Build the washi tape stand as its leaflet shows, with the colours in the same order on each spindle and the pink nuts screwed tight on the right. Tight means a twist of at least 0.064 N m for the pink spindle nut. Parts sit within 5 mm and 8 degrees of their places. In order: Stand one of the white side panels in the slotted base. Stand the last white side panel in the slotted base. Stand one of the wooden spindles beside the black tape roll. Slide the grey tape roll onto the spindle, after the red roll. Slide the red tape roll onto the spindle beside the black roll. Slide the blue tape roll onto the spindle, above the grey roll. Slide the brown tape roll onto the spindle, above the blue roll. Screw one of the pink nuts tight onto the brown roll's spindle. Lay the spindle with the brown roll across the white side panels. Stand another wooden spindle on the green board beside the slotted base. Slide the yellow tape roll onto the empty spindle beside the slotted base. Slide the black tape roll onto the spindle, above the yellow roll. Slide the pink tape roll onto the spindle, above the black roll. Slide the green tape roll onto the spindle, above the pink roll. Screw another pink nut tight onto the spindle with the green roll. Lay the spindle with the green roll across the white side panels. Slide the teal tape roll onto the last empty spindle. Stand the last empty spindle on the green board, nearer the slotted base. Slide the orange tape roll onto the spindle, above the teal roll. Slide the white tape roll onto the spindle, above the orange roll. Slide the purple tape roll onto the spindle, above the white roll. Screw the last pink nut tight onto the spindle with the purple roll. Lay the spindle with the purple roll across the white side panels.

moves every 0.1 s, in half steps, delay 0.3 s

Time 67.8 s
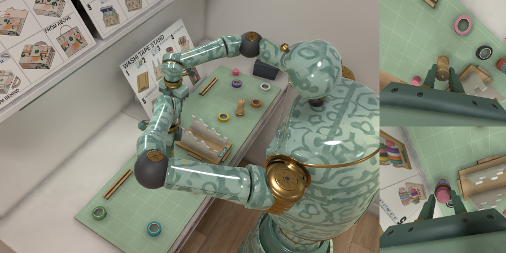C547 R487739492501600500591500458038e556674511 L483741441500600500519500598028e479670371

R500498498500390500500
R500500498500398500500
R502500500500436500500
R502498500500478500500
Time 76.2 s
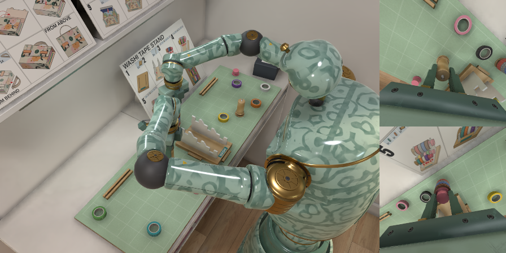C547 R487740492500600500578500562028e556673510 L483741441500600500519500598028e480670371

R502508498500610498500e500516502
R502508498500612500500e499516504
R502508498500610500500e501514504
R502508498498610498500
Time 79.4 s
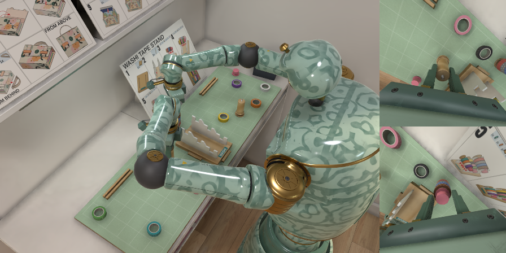C547 R487740492500600500463500593044e556686512 L483741441500600500519500598028e479670371

R500494498474460544500
R501494496472460544500
R499494496468460541500
R499494496465458539500
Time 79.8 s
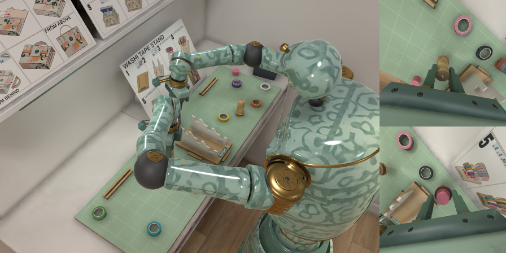C547 R486739491479597486445500583044e566693522 L483741441500600500519500598028e479670371

R500496498461458536500
R500496500462462532500
R500496500474478520500
hold
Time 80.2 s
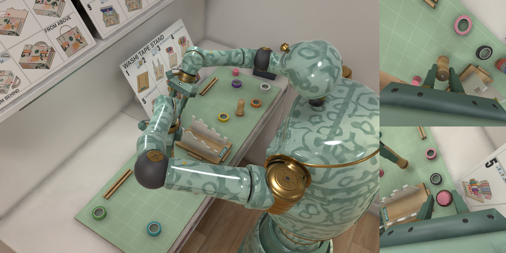C547 R486738490463580453422500562044e577705528 L483741441500600500519500598028e479670371

R500500498498500502500
hold
R502500500500500500460
R502498500500500500460
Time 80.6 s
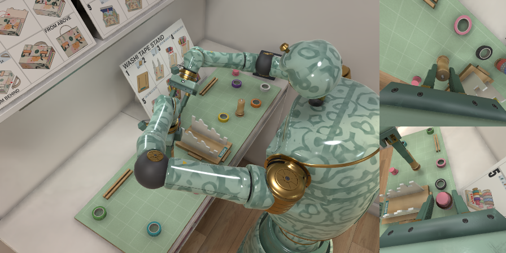C547 R486738490462571440416500554044e579709528 L483741441500600500519500598028e479670371

R502498498500500500468
R500498498
R500496500502498500500
R504480499503494505500
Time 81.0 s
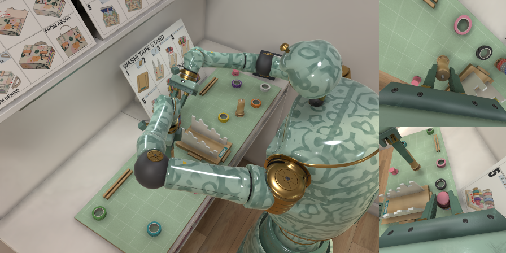C547 R486738490462570440416500554028e579709528 L483741441500600500519500598028e479670371

R509466497508486512500
R515466497518468527500
R520474491525450541500
R522484492530442548500
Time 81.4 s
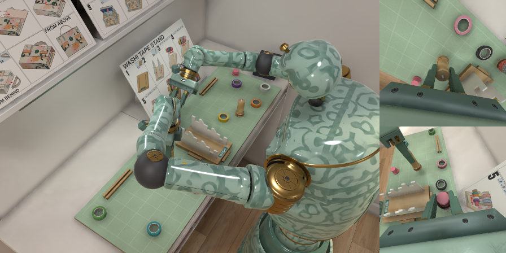C547 R486734490462571441413495549028e579707529 L483741441500600500519500598028e479670371

R524488492532440548500
R526490492534440551500
R526490492534440551500
R526492492532440550500
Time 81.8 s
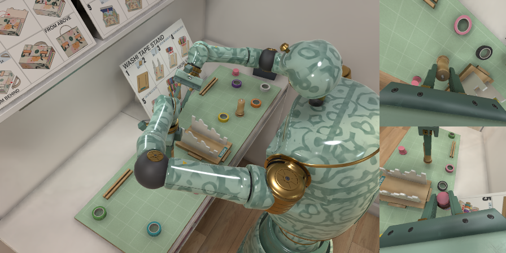C547 R491730489462571440410457506028e582705532 L483741441500600500519500598028e479670371

R524492492532438550500
R524494492532440550500
R524494492534440551500
R526496492534440551500
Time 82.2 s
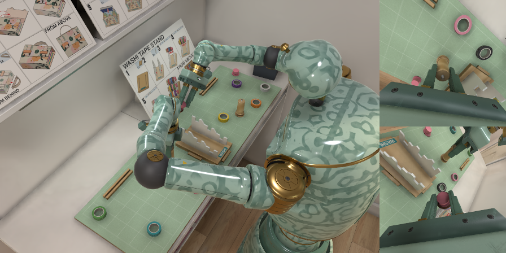C547 R496729487462570440442432457028e587704535 L483741441500600500519500598028e479670371

R526496492534438551500
R524498492532438550500
R524498492532440550500
R523500494534440551500
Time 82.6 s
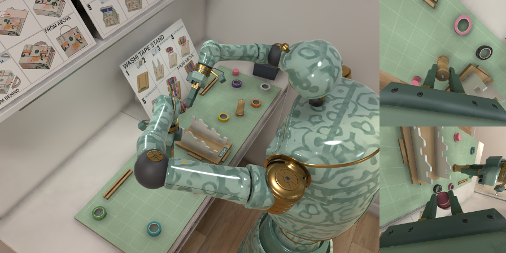C547 R501728486462571440498435424028e591703537 L483741441500600500519500598028e479670371

R524502492534440551500
R524504492532440550500
R524506492530442548500
R519510495524454539500
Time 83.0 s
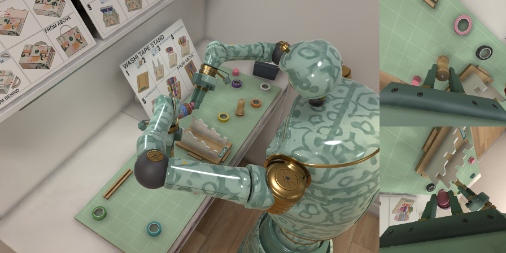C547 R506728484462571441554465424028e595702539 L483741441500600500519500598028e479670371

R513514496518468527500
R509510497508484514500
hold
R500498500500500500500
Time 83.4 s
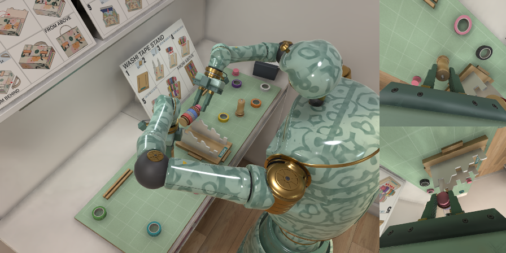C547 R510731483462571440583498445028e599703540 L483741441500600500519500598028e479670371

hold
hold
hold
hold
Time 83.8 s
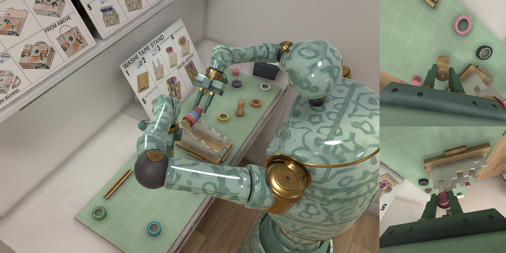C547 R511731483463571440585500447028e599703540 L483741441500600500519500598028e479670371

R502498498
hold
hold
hold
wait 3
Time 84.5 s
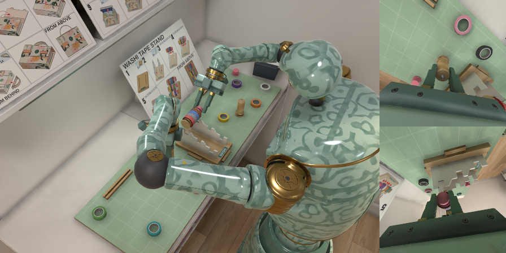C547 R511731483462571440584500446028e599703540 L483741441500600500519500598028e479670371

hold
R498506498500498502500
R499514494500496502500
R499518494
R500518498
R502518500
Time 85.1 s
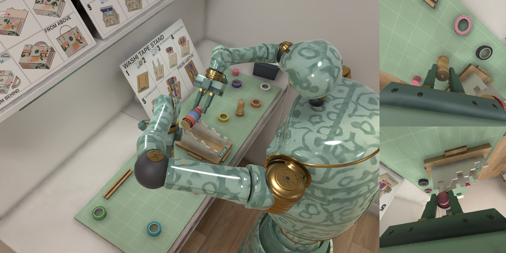C547 R510733483463571440585500448028e599704539 L483741441500600500519500598028e479670371

R502518500
R500520500
R500522498
R502524498
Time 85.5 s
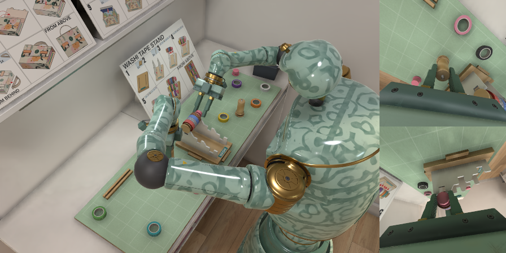C547 R510737482463571440585500448028e599706539 L483741441500600500519500598028e479670371

R502520500
R500512500
hold
hold
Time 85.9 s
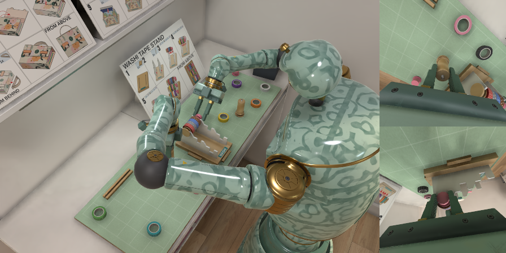C547 R510742482463570440585500448028e600708538 L483741441500600500519500598028e479670371

hold
hold
hold
hold
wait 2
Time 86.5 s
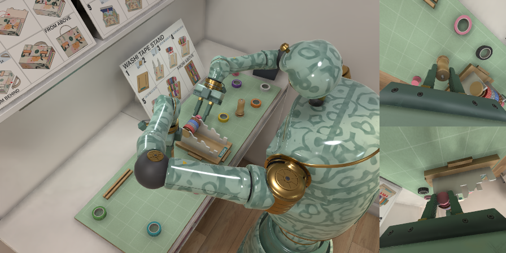C547 R510743482463570439585500448028e600709538 L483741441500600500519500598028e479670371

R502500498500500498514
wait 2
R500498500
R500492500 L504496503500498500500
R500472500 L509494518500490500500
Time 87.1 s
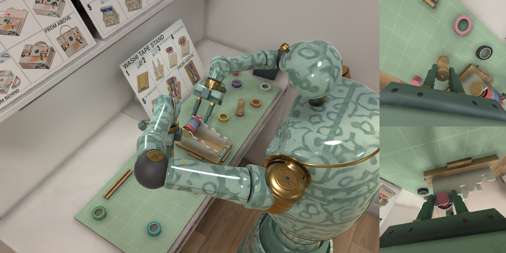C547 R510743482464571440585499448042e600708538 L483741441500600500519500598028e479670371

R506454503502500500500 L515492533500482500500
R520462514512502492500 L516498535500480500500
R538482527526506480500 L515504529502484500500
R563510544544508469500 L509504516502490500500
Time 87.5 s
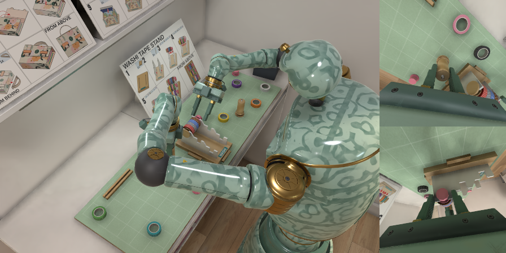C547 R511738483463571440585500448042e599706539 L484740445500600500512500599028e480670374

R585534558556508459500
R592550565561510456500
R585554562556510459500
R563550546542508469500
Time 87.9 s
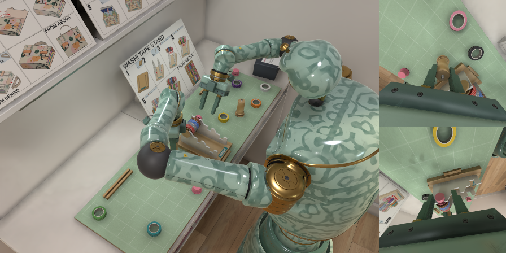C547 R523739492478592466582499443042e601694542 L486741449500600500504500600028e480671378

R540540527528504481500
R520522512514502490500
hold
R502500500
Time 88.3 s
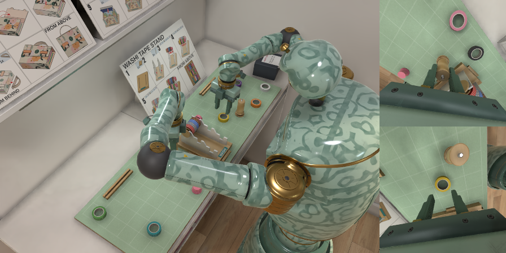C547 R537750502498600498579500438042e599689542 L486741449500600500504500600028e480671378

hold
hold
R500498498500500500518
hold
hold
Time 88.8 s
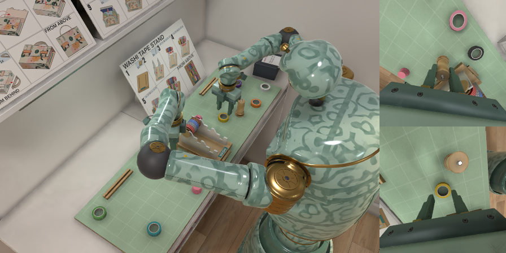C547 R538751503500600500578500438042e599689542 L486741449500600500504500600028e480671378

R500516498 L500508500
R500540498 L500522502498500500500
R500548498 L500528502
R500542500 L500522502
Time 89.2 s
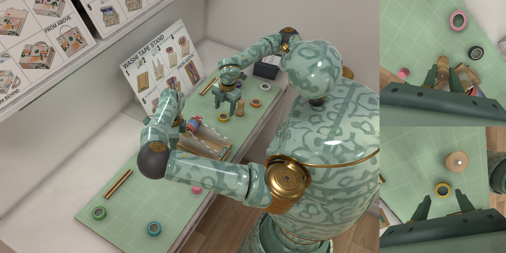C547 R538752503500600500578500438060e599690542 L486742449500600500504500600028e480672378

R502526498 L500516498
R502510498502500500500 L502514498
L502510498
L500504500
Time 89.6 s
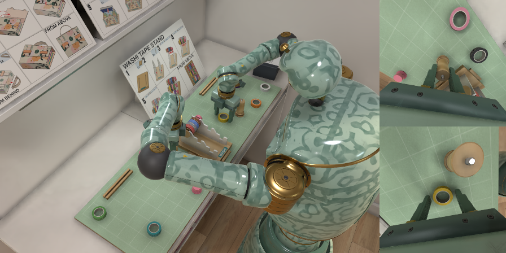C547 R538761502500600500578500438060e598694541 L486747449500600499504501600028e480675380

hold
hold
hold
hold
hold
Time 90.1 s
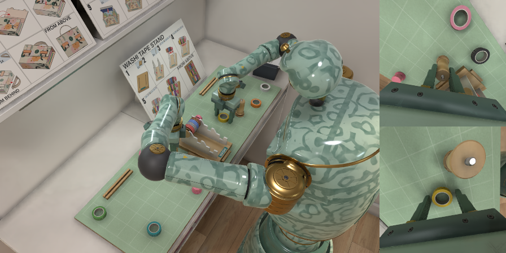C547 R538761502500600500578500438060e598694541 L486748449500600499504501600028e480675380

hold
R500500500500500500460 L500502498500500500520
R500500500500500500460
R500498500500500500460
R500498500500500500490
R500496500500500500490 L502494500
R500476498500498500490 L500474500
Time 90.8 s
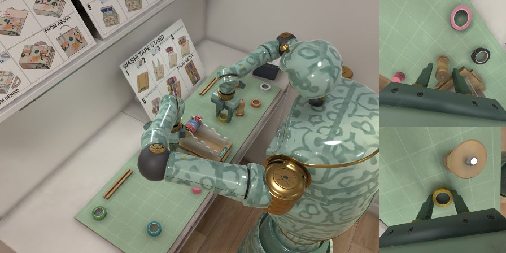C547 R538761502500600500578500438044e598694541 L486749449500600499504501600048e480675380

R499450496 L500454498
R490428488500498500500 L495444495
R479418478500494498500 L486448487500498500500
R464418463500488498500 L465458469500492500500
R451428453500486500500 L444468450500488500500
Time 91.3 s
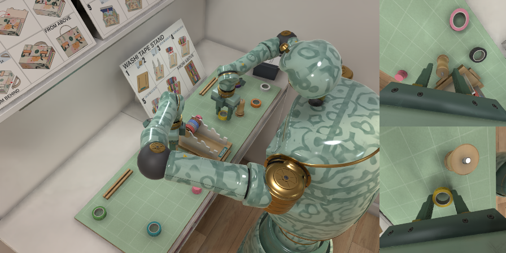C547 R537754502500600500579500439044e597689542 L486742449500600499504501600048e480671378

R443442443500484500500 L429474439500486500500
R438454438498480500500 L424478436500486500500
R432466433498480500500 L422482434500486502500
R429474431500480502500e423488444 L423486432500484502500
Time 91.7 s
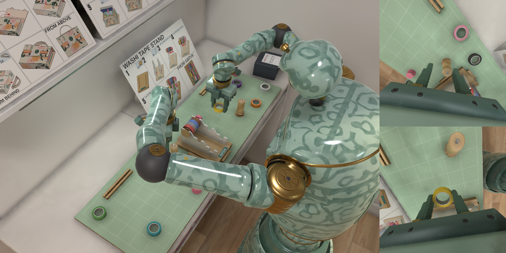C547 R528738493501600501584500446044e584680536 L477733441500600500498500600048e480667368

R429482431500478502500e428494439 L423488432498484500500
R429488431500478502500 L423492432498486500500
R429496431500478502500 L424496436500486502500
R429502431499478504500 L428500437500486502500
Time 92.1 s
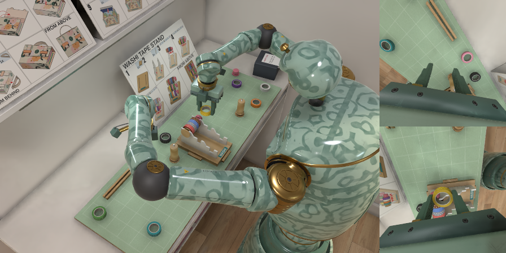C547 R514731479501600500591499460044e567677524 L460730426500600500486500599048e481666356

R431508433499480504500 L444508452500488502500
R434514438500480502500 L461512467500492502500
R449520453500484502500 L481510482
R467522468500490502500
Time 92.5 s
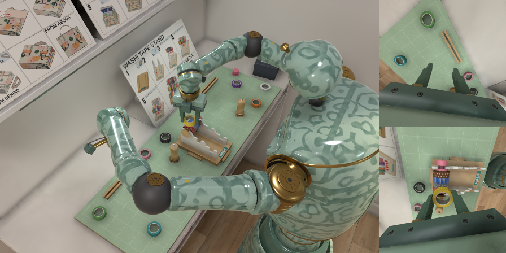C547 R498730463501600500597499475044e553675506 L443729411500600500476500597048e481667350

R484514485
hold
hold
hold
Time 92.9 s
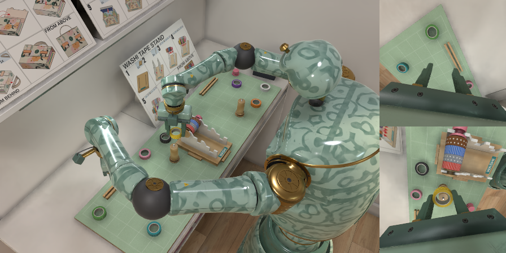C547 R488734453501600500599499485044e548677495 L440731408500600500473500596048e481668350

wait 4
L502500500
hold
hold
hold
R498508479
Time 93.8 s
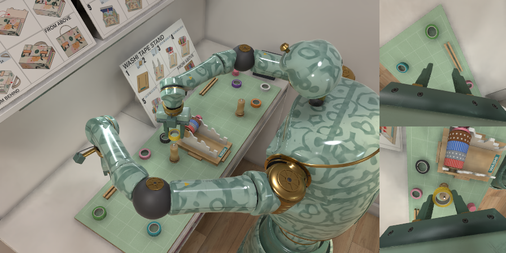C547 R488734453501600500599499485044e548677495 L440731408500600500473500596048e481668350

R494516462 L500498500
R497522471
R500524488
R500524498
R500522500
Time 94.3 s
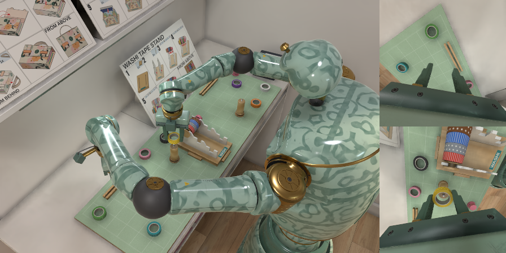C547 R487737449501600500599499485044e546679491 L440731408500600500473500596048e481668350

R500526500
R502532500
R502550500
R502566500e501548496
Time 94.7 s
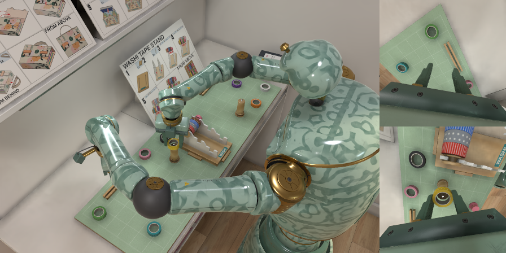C547 R487742448501600500599499485044e546683490 L440731408500600500474500596048e481668350

R502558500
R500538500
R500518500
hold
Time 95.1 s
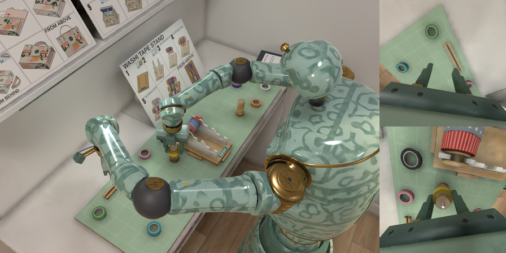C547 R488754448501600500599499485044e546691490 L440731408500600500473500596048e481668350

hold
hold
hold
R502502500500500500516 L502498500500498500512
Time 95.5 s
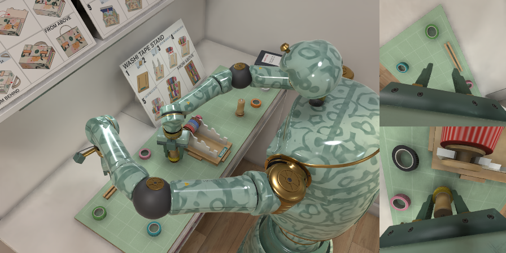C547 R487758448500600500599500485044e546692489 L440731408500600500473500596048e481668350

hold
hold
R500498498
R500484498
R502462498
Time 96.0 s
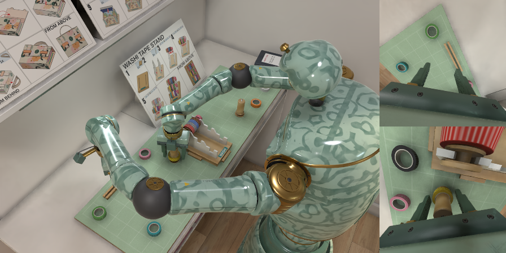C547 R487758448500600500599500485060e546693489 L440731408500600500473500596060e481668350

R504438503
R505420507
R516416523 L508502512
R534428547 L519506532
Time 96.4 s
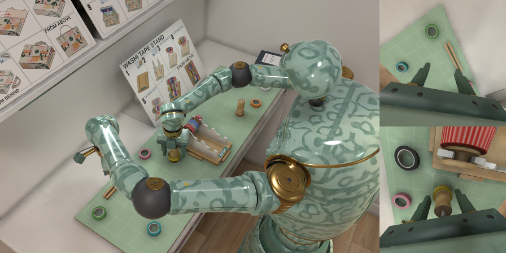C547 R488753448500600500599500485060e546688491 L440731408500600500473500596060e481668350

R547446569 L533510556
R553460580e546480585 L544512575
R557472583 L549516582
R558480585 L550518584
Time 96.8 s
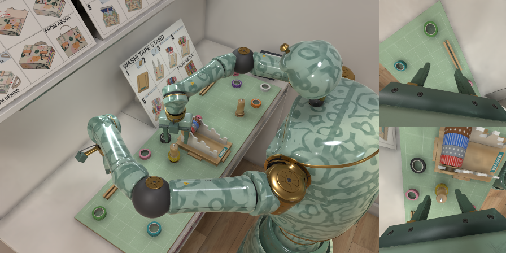C547 R492736455500600500599500485060e551678503 L442732413500600500473500596060e480668354

R558484587 L550516586
R558488587 L550516586
R560492588 L552520586
R560496586 L550520586
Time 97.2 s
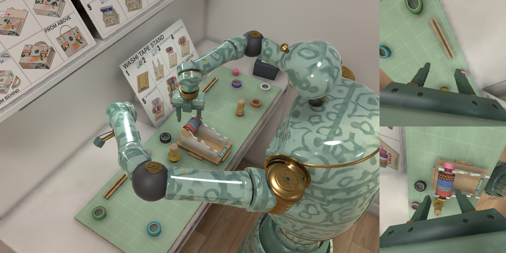C547 R504730474500600500599500485060e564675520 L452736431500600499473500596060e479670368

R558502585 L550520586
R556506585 L548522584
R550510574 L549524582
R537516553 L549526582
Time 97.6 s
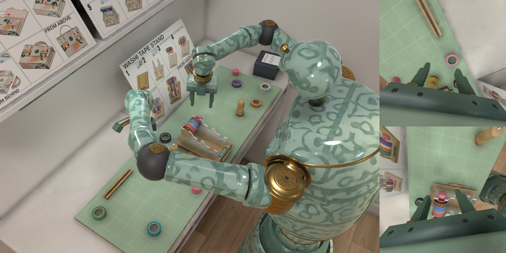C547 R516729493500600500599500485060e580673533 L463741451500600499472501596060e481674385

R523516532 L541528568
L528526548
L516520527
hold
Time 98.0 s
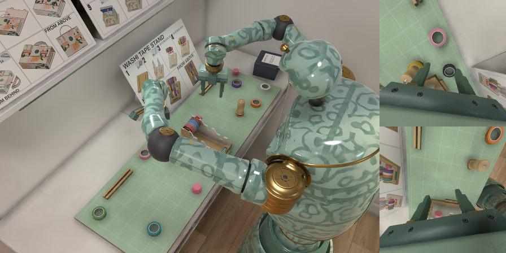C547 R525732507500600500599500485060e591675539 L473746469500600499473501596060e487678401

hold
L500498500
hold
hold
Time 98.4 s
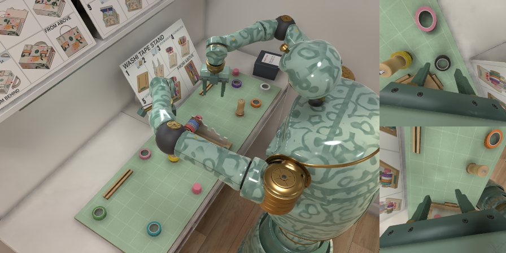C547 R526732508501600500599499485060e591675539 L476750474500600500473500596060e489681405

L500524498
L500548498500502498500
L502550498
L502536500
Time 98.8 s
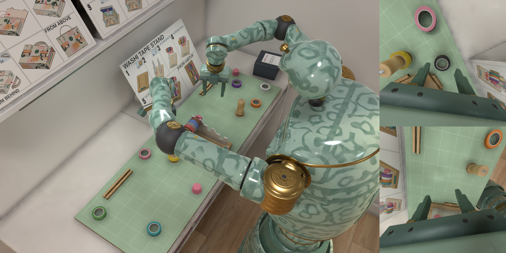C547 R526732508501600500599499485060e591675539 L476752474500600500473500596060e489682405

L502518498
hold
L500500500
hold
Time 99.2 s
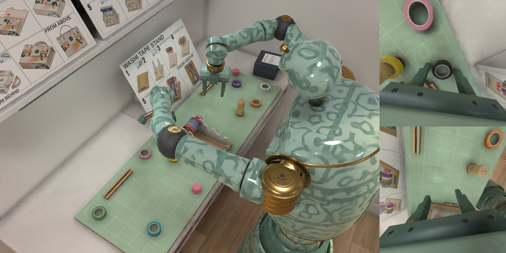C547 R526732508501600500599499485060e591675539 L476760474501600500473500596060e490687406

hold
L502498498500500500460
L502498498500500500460
L500498500500500500460
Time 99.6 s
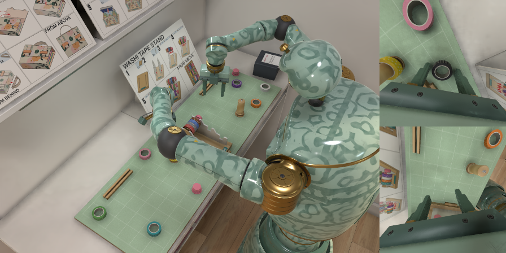C547 R526732508501600500599499485060e591675539 L476760474500600500473500596060e490687406

L500498500500500500490
L500496498500500500490
L500478498500500500490
L501454496
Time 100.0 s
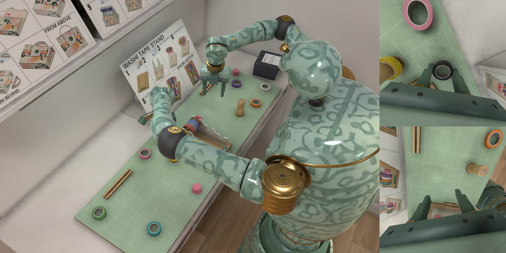C547 R526732508501600500599499485060e591675539 L476760474501600500473500596045e490687406

L504436478500504500500
L508430457500510500500
L510428441500514500500
L512432429498514500500e474456428
